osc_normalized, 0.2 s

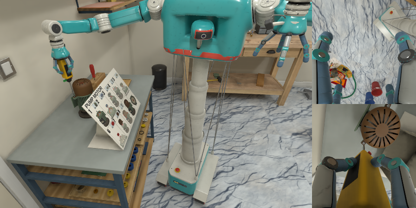R 486 -595 1144, 1 0 -100, 9 100 0, 35, tips 0 -25 122, 24 0 121, 0 24 121, -24 0 122. L 341 344 1304, 0 0 -100, 0 -100 0, 126, tips 0 73 123, 73 0 123, 0 -73 123, -73 0 123. Base. Camera 1059 257 1528, -73 -40 -56, -46 89 -3

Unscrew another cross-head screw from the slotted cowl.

[-0.012, -0.009, -0.016, 0.001, 0.003, -0.013, 0.68, 0.000, 0.000, 0.000, 0.000, 0.000, 0.000, 0.000, 0.000, 0.000, 0.000, 0.000, 0.000, 0.000, 0.000, 0.000, 0.000, 0.000, 0.000, -1.00, 0.000, 0.000, 0.000, 0.000, 0.000, 0.000, 0.000, 0.000, 0.000, 0.000, 0.000, 0.000, 0.000, 0.000, 0.000]
